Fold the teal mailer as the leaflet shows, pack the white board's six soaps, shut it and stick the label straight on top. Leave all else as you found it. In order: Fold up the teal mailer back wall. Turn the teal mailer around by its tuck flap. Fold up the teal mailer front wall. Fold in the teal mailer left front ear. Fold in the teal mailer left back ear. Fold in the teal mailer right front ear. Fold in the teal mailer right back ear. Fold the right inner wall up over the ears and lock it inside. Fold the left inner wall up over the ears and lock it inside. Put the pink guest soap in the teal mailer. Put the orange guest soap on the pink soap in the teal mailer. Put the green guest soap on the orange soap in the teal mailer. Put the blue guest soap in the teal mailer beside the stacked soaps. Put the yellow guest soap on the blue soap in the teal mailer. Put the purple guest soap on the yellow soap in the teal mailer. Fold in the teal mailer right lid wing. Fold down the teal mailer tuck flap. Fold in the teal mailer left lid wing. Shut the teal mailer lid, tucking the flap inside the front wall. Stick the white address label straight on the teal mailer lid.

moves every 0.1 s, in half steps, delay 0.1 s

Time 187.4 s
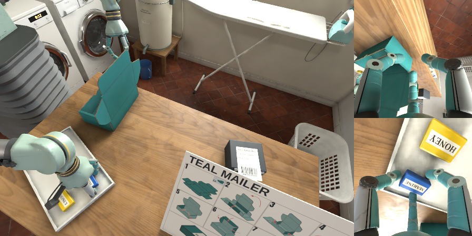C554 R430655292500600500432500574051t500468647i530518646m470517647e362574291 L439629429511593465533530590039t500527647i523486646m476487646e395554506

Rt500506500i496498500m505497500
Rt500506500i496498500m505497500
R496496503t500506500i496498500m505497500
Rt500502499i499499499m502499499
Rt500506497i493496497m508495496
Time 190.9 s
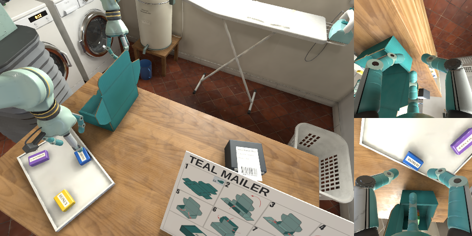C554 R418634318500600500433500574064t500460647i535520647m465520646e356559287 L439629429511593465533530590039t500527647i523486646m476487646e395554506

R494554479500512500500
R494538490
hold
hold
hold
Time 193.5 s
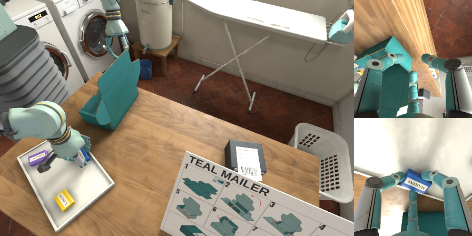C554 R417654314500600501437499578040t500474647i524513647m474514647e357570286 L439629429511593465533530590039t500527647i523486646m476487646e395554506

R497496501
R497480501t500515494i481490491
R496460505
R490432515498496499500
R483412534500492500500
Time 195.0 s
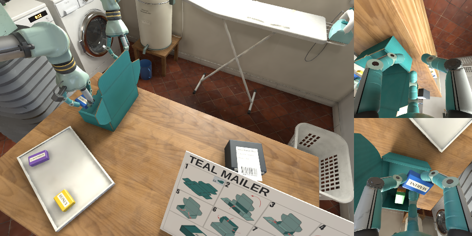C554 R421627362500600500415500553035t500478645i523513646m475514646e376553313 L439629429511593465533530590039t500527647i523486646m476487646e395554506

R535542551501464498500
R516522521t500510496i479493491m522492491
hold
R496496498501498498500
hold
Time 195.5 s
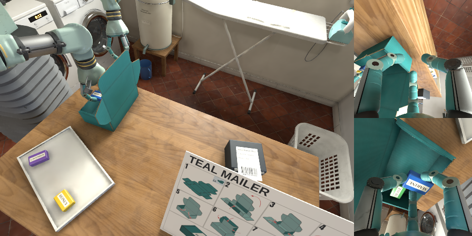C554 R427634371500600500406500535035t500478645i523513646m475514646e381557320 L439629429511593465533530589039t500527647i523486646m476487646e395554506

Ri478494490m522492490
R498502499
R499524497
R499550497t500509497m522493491
R497568496
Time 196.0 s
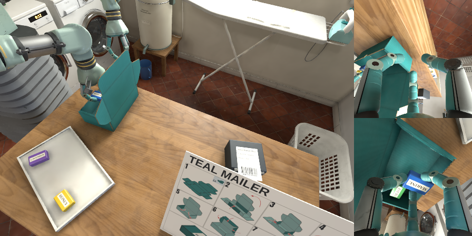C554 R427636371500600500406500535035t500479645i523513646m475514646e381559320 L439629429511593465533530589039t500527647i523486646m476487646e395554506

R496572498
R496568498500502500500
R498562499
R496550498
R498536499t500506497i484494493m516494493
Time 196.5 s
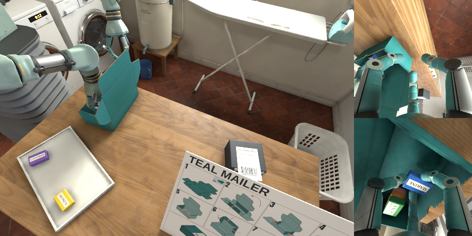C554 R427651371500600500406500535035t500479646i523513646m475514646e383569321 L439629429511593465533530589039t500527647i523486646m476487646e395554506

R496520498t500502499i494499498m506498498
Rt500499500i501500500m499500500
Rt500498500i502501500m499501500
Rt500497500i502502500m498502500
Rt500496500i503502500m497502500
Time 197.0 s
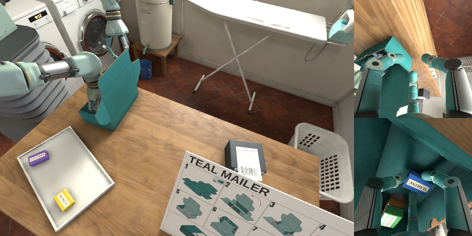C554 R427655371500600500406500535040t500477646i525514646m473515647e383571321 L439629429511593465533530589039t500527647i523486646m476487646e395554506

Rt500490501i506504500m493504500
Rt500491501i505503500m496503500
Rt500493500i503502500m499501500
hold
R498492499
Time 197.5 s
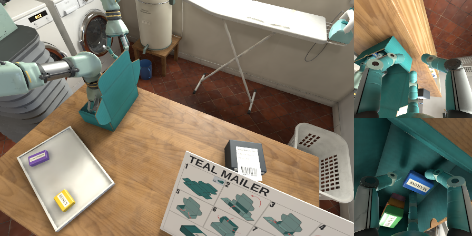C554 R427655371500600500406500535055t500466646i531518646m468518647e383571321 L439629429511593465533530589039t500527647i523486646m476487646e395554506

R498464499t500499500
R498432499
R498408499
R494402495t500495500i504502500m496502500
R476406477500504500500
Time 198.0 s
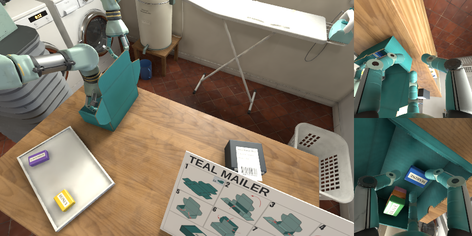C554 R427644371500600500407500535055t500465646i531518646m469518647e382562320 L439629429510593465533530589039t500527647i523486646m476487646e395554506

R458412450500510500500
R448422415500514500500
R448432383500516500500
R457448361502516501500
R465464349501516503500
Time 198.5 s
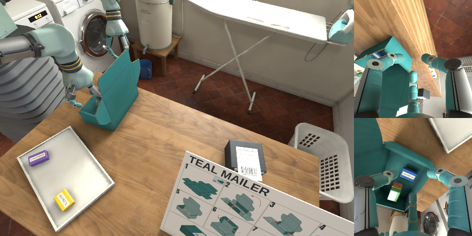C554 R419627355501600500410501543064t500460646i535520646m465520647e368552302 L439629429511593465533530589039t500527647i523486646m476487646e395554506

R474482345499514502500
R481494344499514502500e427502426
R487506344500514500500e433510436
R491514344500514500500
R496524344498512499500
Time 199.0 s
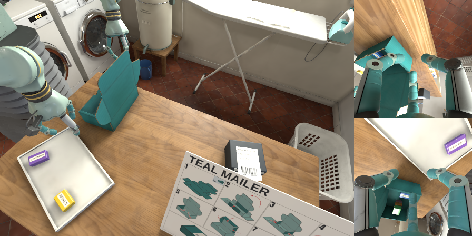C554 R414624321500600501415500553064t500460646i535520646m465520647e351552285 L439629429511593465533530589039t500527647i523486646m476487646e395554506

R499532346498514499500
R502544350497514501500
R505554358498516499500
R509570377498516499500
R509576404498516499500
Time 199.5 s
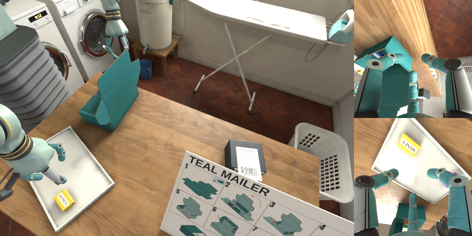C554 R414634287500600501422500562064t500460646i535520646m465520647e345561279 L439629429511593465533530590039t500527647i523486646m476487646e395554506

R508556442498512499500
R503526475
hold
hold
hold
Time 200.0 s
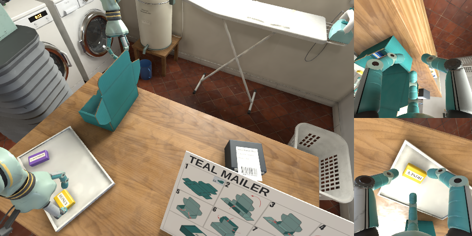C554 R415643277500600500426500567064t500460646i535520646m465520647e346566279 L439629428511593465533530590039t500527647i523486646m476487646e395554506

hold
hold
R498518504
R499536506500498500500
R499546506
R500542504
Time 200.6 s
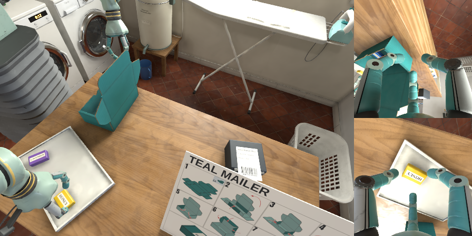C554 R415647277500600500426500567064t500460646i535520646m465520647e347568279 L439629429511593465533530590039t500527647i523486646m476487646e395554506

R498536504
R496530503t500504500i496498500m504498500
R496520503
Rt500504500i496498500m504498500
Rt500504500i496498500m504498500
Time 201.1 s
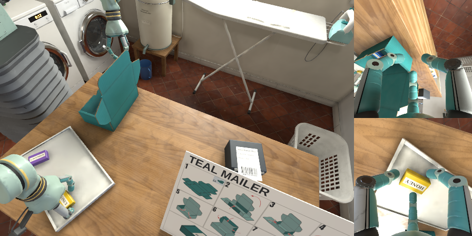C554 R415655278500600500425500566057t500463646i532518647m468518647e348572279 L439629428511593465533530590039t500527647i523486646m476487646e395554506

Rt500504500i496498500m504497500
Rt500504500i496498500m504497500
Rt500504500i496498500m504497500
Rt500504500i496498500m504498500
Rt500504500i496498500m505498500
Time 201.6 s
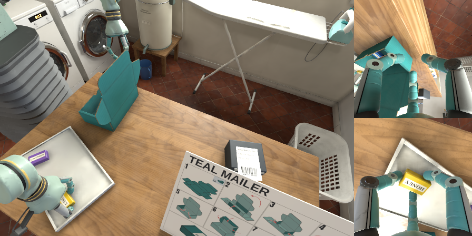C554 R415655278500600500425500566045t500469646i526515646m473515647e348572279 L439629429511593465533530590039t500527647i523486646m476487646e395554506

Rt500499500i500499500m501500500
Rt500504499i494496498m507496498
Rt500510497i487493495m513492495
R497494501t500514495i483491492m517490492
R499478502
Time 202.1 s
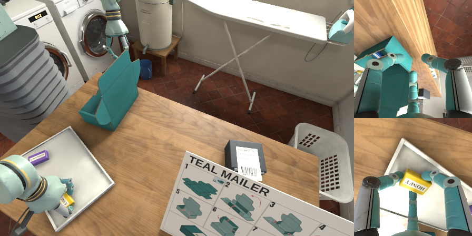C554 R415655278500600500425500566040t500471646i524514646m475513647e348572279 L439629429511593465533530590039t500527647i523486646m476487646e395554506

R498460508i484492493
R495442542500498500500
R491434582500496500500e504456506
R489434619500492500500t500511496e510454512
R489438637499492502500e521456521
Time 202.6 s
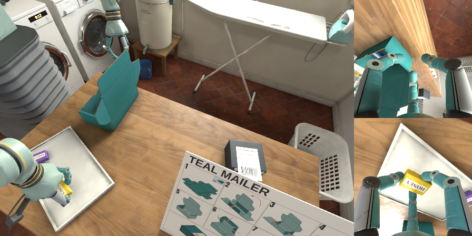C554 R415644289501600500424500565040t500472646i524514646m475513646e347565279 L439628428511593465533530590039t500527647i523486646m476487646e395554506

R490446644499490502500e531462528
R493452646500490500500e539468535
R496454645502490501500e548470543
R497458648502490501500
R499462648502490501500
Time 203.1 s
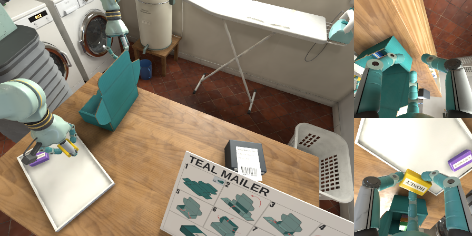C554 R414634321500600500419500559040t500472646i524514646m475513646e355557287 L439629429511593465533530590039t500527647i523486646m476487646e395554506

R501466648500488500500
R508470648500486500500
R512476648500484500500
R521488648502482501500
R533502641502478501500
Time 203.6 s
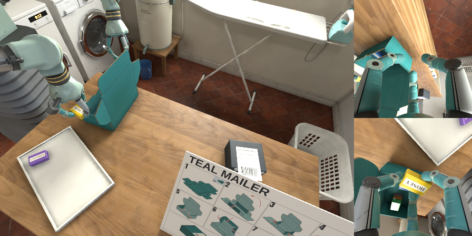C554 R417628354500600499413500550040t500472646i524514646m475513646e370553304 L439629429511593465533530590039t500527647i523486646m476487646e395554506

R548522615502474501500
R555538583501474498500
R542532545501482498500
R520516519
hold
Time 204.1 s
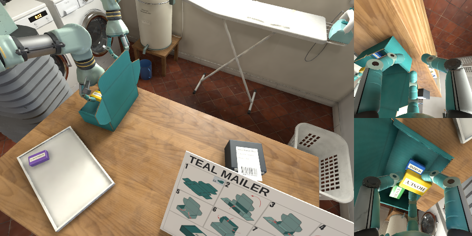C554 R427634371499600500407500536040t500472646i524514646m475513646e381557321 L439629429510593465533530589039t500527647i523486646m476487646e395554506

hold
hold
hold
Rm517492493
R499498497
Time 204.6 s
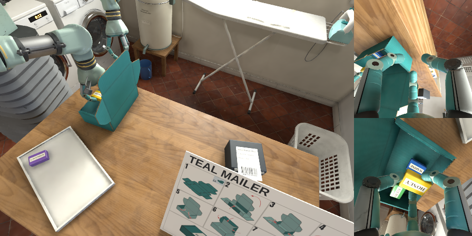C554 R427634371500600500407500536040t500472646i524514646m475513646e381557320 L439629429511593465533530589039t500527647i523486646m476487646e395554506

hold
hold
hold
R494526499
R491554500
R489576499
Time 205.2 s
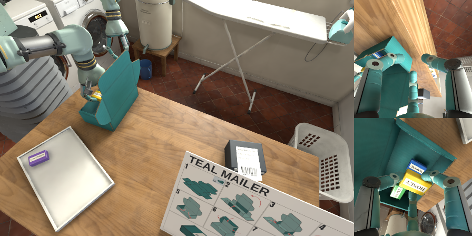C554 R427636371500600500407500536040t500472646i524514646m476513646e381560320 L439629429511593465533530589039t500527647i523486646m476487646e395554506

R489574499
R492562498
R494544499t500509497i488494496m513494495
R498524499t500503499i496498499m504498499
Rt500499500i501500500m499500500
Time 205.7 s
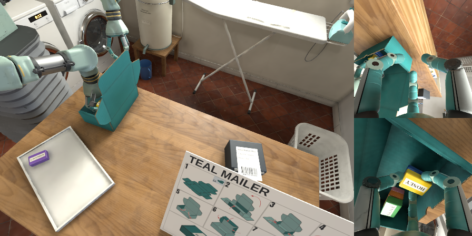C554 R426651371500600500407500536040t500472646i524514646m475514646e382568320 L439629429510593465533530589039t500527647i523486646m476487646e395554506

Rt500498500i501501500m498501500
R496496500t500497500i502501500m498501500
Rt500496500i503502500m497502500
hold
Ri503502500m497502500
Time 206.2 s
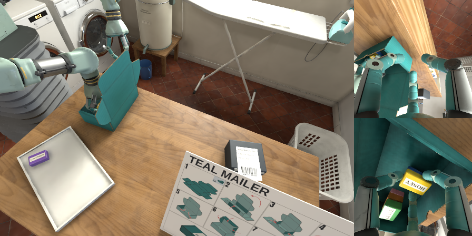C554 R426652371500600500407500536048t500467646i528516646m472515647e382569320 L439629429511593465533530589039t500527647i523486646m476487646e395554506

Rt500499500
Rt500499500
R498494499i501501500
R498472499m500501500
R498446499
R498428499
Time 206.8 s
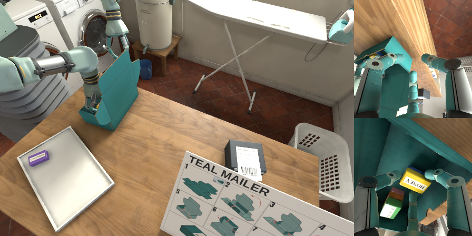C554 R426649371500600500407500536054t500465646i530517647m470517647e382568320 L439629429510593465533530589039t500527647i523486646m476487646e395554506

R492424494500496500500t500495500i504502500m496502500
R470422474500476500500t500494500i504503500m495503500
R444420446500454500500m496502500
R420434414500442500500i502501500e437442411
R404456391500444500500e420456394
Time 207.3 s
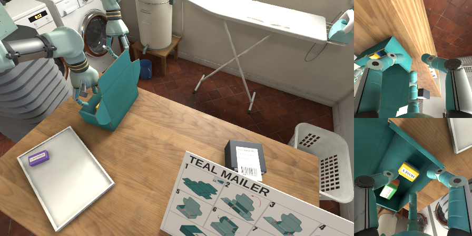C554 R418631364501600500401501515064t500460646i534520647m465520647e375554310 L439629429510593465533530589039t500527647i523486646m476487646e395554506

R400478377500452500500
R400492373499456502500
R402504372499458502500
R402514372499456502500
R406524374499456502500
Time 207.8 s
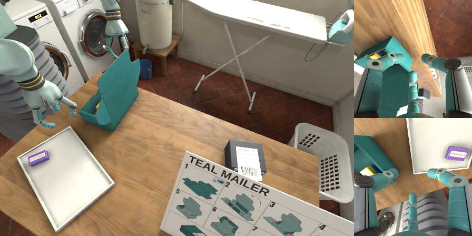C554 R396630336501600500402501479064t500459646i535520647m465520647e351551285 L439629429511593465533530589039t500527647i523486646m476487646e395554506

R409538377499452502500
R422558395499448502500e399552433
R439572415499446502500e419564447
R463556448499460502500
R483528476
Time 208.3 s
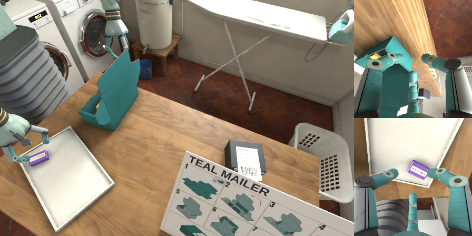C554 R380642314500600501416500445064t500459646i535520647m465520647e329562271 L439628428511593465533530590039t500527647i523486646m476487646e395554506

hold
hold
hold
hold
hold
hold
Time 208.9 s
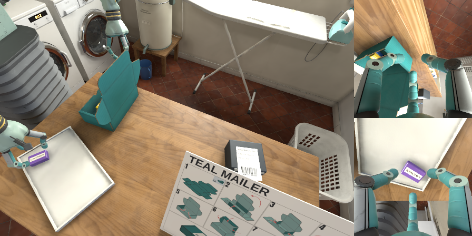C554 R380643314500600500418500443064t500459646i535520647m465520647e328563271 L439629429511593465533530590039t500527647i523486646m476487646e395554506

R498496504
hold
hold
hold
R500518500500506500500
R502538501500510500500
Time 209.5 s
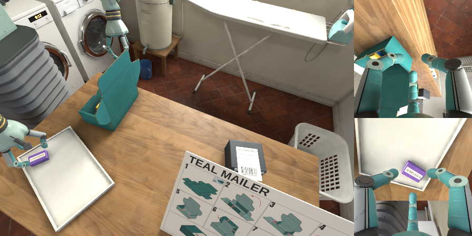C554 R380644314500600500417500444064t500459646i535520647m465520647e328563271 L439629429511593465533530590039t500527647i523486646m476487646e395554506

R502548501500512500500
R502542501
R499536502
R496532503t500503500i496498500m504498500
R496520503t500504500m505497500
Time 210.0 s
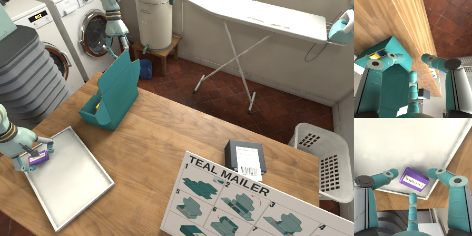C554 R381653314500600500415500448063t500460646i534520647m466520647e331567271 L439629429511593465533530590039t500527647i523486646m476487646e395554506

R497508501t500504500i496498500
Rt500504500i496497500m505497500
Rt500504500i496497500m505497500
Rt500504500i496498500m505497500
Rt500504501i496498500m505497500
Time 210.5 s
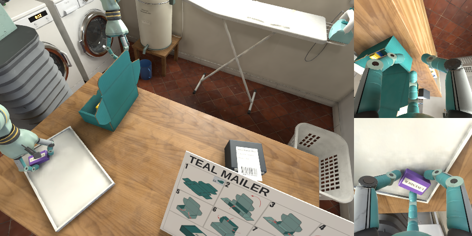C554 R381655314500600500415500448048t500467646i528516647m473515647e331568271 L439629429511593465533530590039t500527647i523486646m476487646e395554506

Rt500504501i496498500m505497500
Rt500499500i496498500m501500500
Rt500503499i496498499m505497498
Rt500509497i489494496m512493495
Rt500514495i484491493m518490492
R499494502t500514495i483491492
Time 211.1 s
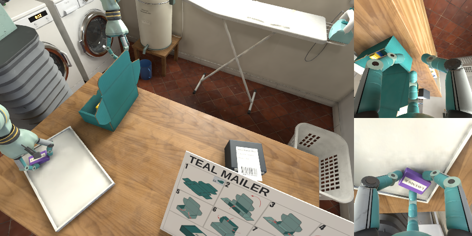C554 R381655314500600500415500448042t500469647i525514647m476513647e331568271 L439629429511593465533530590039t500527647i523486646m476487646e395554506

R499480502
R500460504500502500500t500512496i484491493
R507430526500516500500
R521406553500530500500
R544402584500540500500
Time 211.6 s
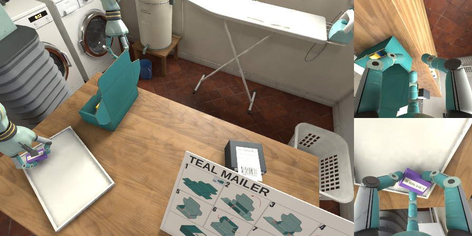C554 R381647316500600500412500452041t500470646i525514646m476513647e332564272 L439629428511593465533530590039t500527647i523486646m476487646e395554506

R566412606500544500500e603448563
R584432619500544500500
R594448626500542500500
R599464626500540500500
R600476627500542500500
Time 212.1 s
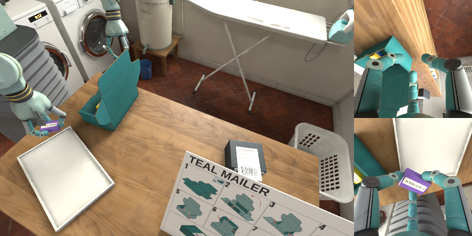C554 R399631339500600500401500483041t500470646i525514646m476513647e357555289 L439629429510593465533530590039t500527647i523486646m476487646e395554506

R603488626501544498500
R605500622501548498500
R598518610501556498500
R585532590501562498500
R554528558501546498500
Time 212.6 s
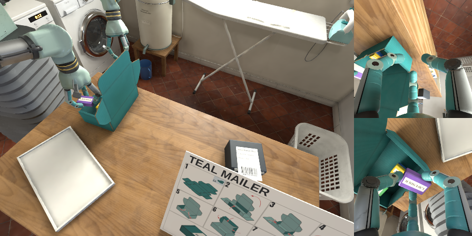C554 R422631366499600500402499520041t500470646i525514646m476513647e379559315 L439629429511593465533530590039t500527647i523486646m476487646e395554506

hold
hold
hold
hold
hold
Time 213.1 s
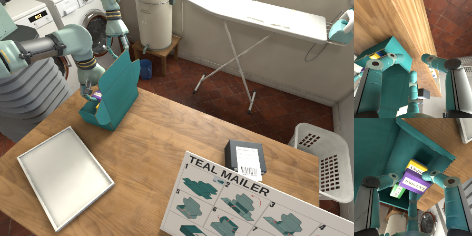C554 R427634371500600500406500535041t500470646i525514646m476513647e381561319 L439629429511593465533530589039t500527647i523486646m476487646e395554506

hold
R499500497
hold
hold
R497498496
